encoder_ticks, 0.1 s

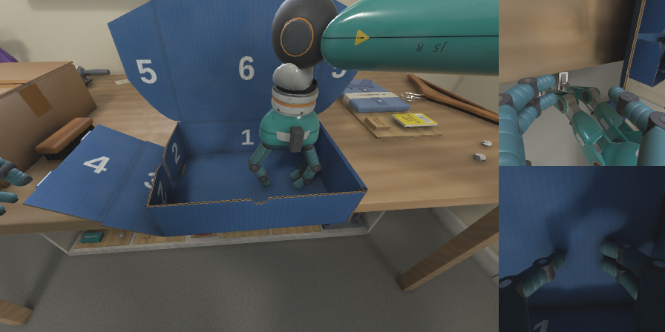R joints 66 31 -66 87 -116 86 -29, 453 -61 769, 1 0 -100, 9 -100 1, 40, tips 0 -29 145, 12 28 146, -12 28 146. L joints 58 91 -83 99 -39 47 -99, 373 343 830, 4 -61 -79, 5 -79 62, 60, tips 0 39 146, 12 -38 146, -12 -37 146. Torso joints 478. Base. Head 0 42. Camera 191 0 1039, 74 0 -67, 0 -100 0
2804,2396,1295,3032,723,3025,1721,40,0,-29,145,12,28,146,-12,28,146,2709,3082,1102,3171,1602,2579,924,60,0,39,146,12,-38,146,-12,-37,146,478,0,0,2048,2048,2526

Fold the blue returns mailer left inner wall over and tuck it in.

2799,2395,1289,3027,717,3017,1719,47,0,-34,147,12,29,147,-12,32,148,2679,3054,1106,3133,1619,2573,884,60,0,39,146,12,-38,146,-12,-38,146,477,0,0,2048,2048,2526
